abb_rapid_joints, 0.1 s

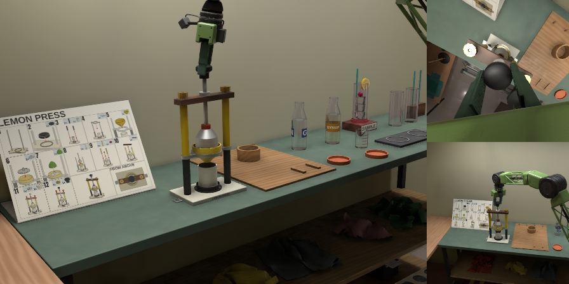R joints -18 33 69 -2 68 10, 931 282 356, 17 3 -98, 16 -99 0, 44. Torso joints 559. Base. Camera 413 1629 536, 33 -91 -25, -94 -34 -3
MoveAbsJ [-18.3,32.9,69.0,-1.6,68.2,9.8], vmax, fine, tool0;
g_MoveTo 44.5;
Set_torso [559.4];
Set_base [0.0,0.0,0.0];

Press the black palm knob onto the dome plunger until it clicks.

MoveAbsJ [-18.3,33.1,69.0,-1.8,68.2,9.9], vmax, fine, tool0;
g_MoveTo 34.9;
Set_base [0.1,0.1,0.0];
